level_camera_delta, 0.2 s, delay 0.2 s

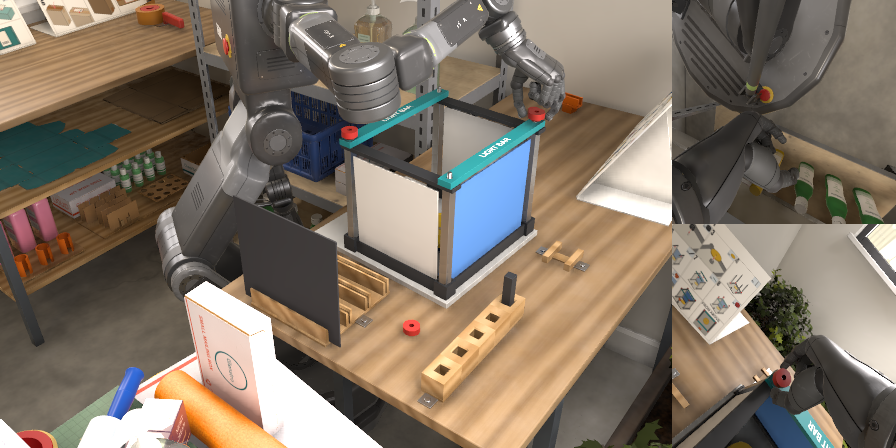R 335 558 1166, 0 100 0, 94 0 -35, 18, tips 15 23 124, 16 69 125, 6 44 66, -10 42 59, -22 41 53. L -216 1240 1803, -10 68 73, -30 -72 63, 27, tips 15 -17 124, 15 -76 126, 7 -44 74, -10 -40 66, -21 -39 59. Base. Camera 1629, -3 56 83, 100 5 0

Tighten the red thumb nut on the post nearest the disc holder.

R499499499501406500502t500499500i499502500m500500506r500498506l500499504 L499500500500500500499t500500500i500501500m500500500r500500499l500500500 B500500500
